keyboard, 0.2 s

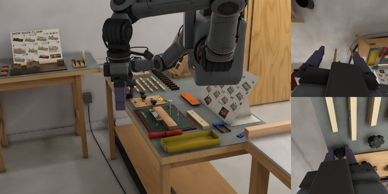R -132 866 2239, 0 100 0, 95 0 32, 37. L -83 409 1029, 0 100 0, -3 0 100, 94. Base. Camera 883, -1 36 93, 100 2 0

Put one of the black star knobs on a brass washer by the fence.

R> d1 r9 x10
